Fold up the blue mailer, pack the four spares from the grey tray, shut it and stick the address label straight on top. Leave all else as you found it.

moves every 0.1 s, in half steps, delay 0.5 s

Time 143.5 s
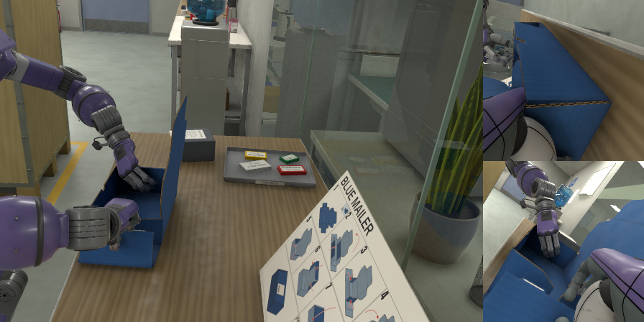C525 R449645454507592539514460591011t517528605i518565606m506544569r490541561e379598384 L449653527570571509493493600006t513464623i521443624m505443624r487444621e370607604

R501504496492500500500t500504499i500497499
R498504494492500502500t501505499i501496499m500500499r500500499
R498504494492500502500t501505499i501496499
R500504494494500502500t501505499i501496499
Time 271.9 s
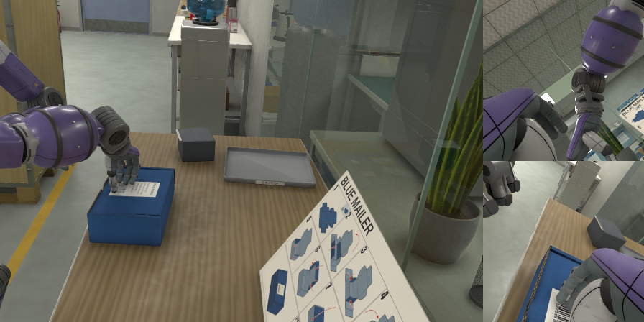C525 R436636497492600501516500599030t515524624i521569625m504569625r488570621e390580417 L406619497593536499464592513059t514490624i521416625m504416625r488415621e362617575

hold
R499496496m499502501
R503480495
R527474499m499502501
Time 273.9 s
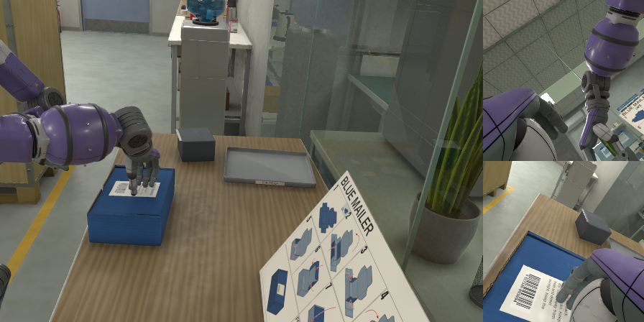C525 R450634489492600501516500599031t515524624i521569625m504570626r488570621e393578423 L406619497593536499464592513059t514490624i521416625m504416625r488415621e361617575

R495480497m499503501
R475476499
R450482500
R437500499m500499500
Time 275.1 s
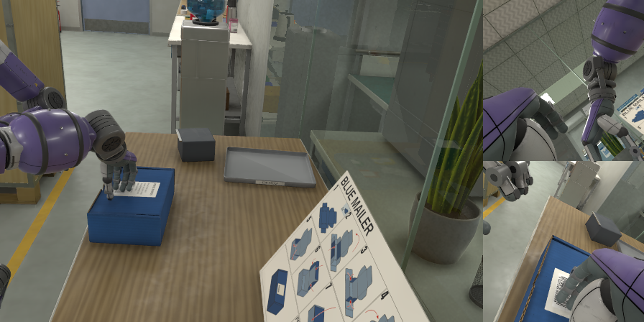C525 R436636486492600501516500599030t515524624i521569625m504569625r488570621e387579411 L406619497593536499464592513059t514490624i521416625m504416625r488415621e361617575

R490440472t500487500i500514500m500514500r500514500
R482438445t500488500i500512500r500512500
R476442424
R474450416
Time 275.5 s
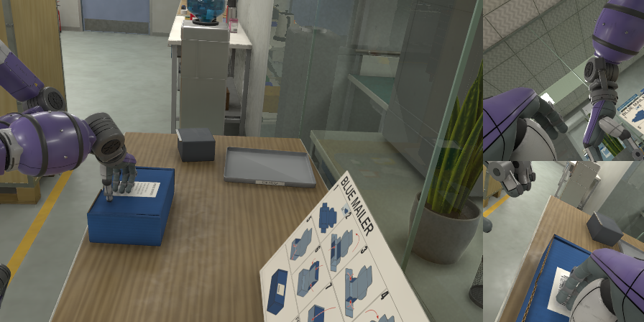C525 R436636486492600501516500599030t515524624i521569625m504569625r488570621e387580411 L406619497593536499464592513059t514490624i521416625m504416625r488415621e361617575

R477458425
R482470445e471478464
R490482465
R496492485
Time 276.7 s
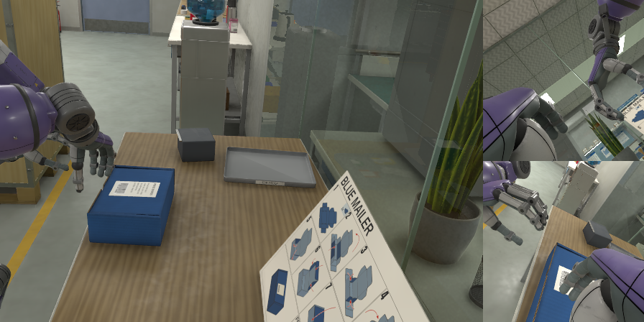C525 R429616463492600501516500599060t515509625i521584625m504584626r488585621e375569392 L406619497593536499464592513059t514490624i521416625m504416625r488415621e361617575

hold
hold
hold
hold
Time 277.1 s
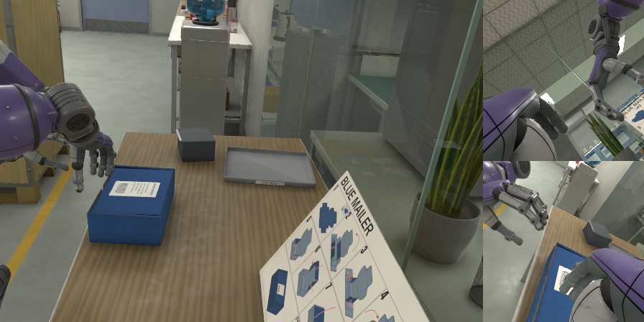C525 R429616463492600501516500599060t515509625i521584625m504584626r488585621e375569393 L406619497593536499464592513059t514490624i521416625m504416625r488415621e361617575

done
